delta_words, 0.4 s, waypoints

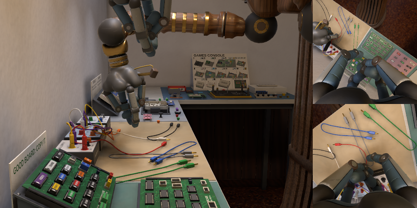R -76 258 1116, 20 98 8, -91 22 -35, 0, tips 0 20 148, 20 0 179, 0 -24 107, -20 0 179. L -11 16 810, 21 93 31, 97 -15 -19, 0, tips 0 -20 150, 20 0 179, 0 24 108, -20 0 179. Base. Camera 383, 0 18 98, 100 0 0

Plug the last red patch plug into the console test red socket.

R right 27 down 14 away 30 tipaway 5 ccw 15 tipright 8t500506495i500500500m500498506r500500499 L right 0t500494491i501500500m500502505r500500499 B500500500
